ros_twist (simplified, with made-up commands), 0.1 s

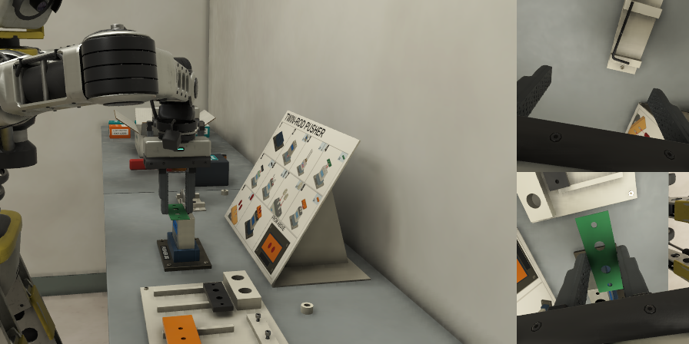R 327 -193 140, 0 -1 -100, -100 0 0, 32. L 383 256 142, 0 0 -100, 100 0 0, 110. Base. Camera 193 -1206 436, 26 94 -22, 97 -26 3

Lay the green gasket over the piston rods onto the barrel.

right_twist: {linear: {x: 0.053, y: 0.237, z: 0.081}, angular: {x: 0.00, y: 0.00, z: 0.00}}
right_gripper: {position: 0.028}
left_twist: {linear: {x: 0.000, y: 0.000, z: 0.000}, angular: {x: 0.00, y: 0.00, z: 0.00}}
left_gripper: {position: 0.110}
cmd_vel: {linear: {x: 0.000, y: 0.000}, angular: {z: 0.00}}
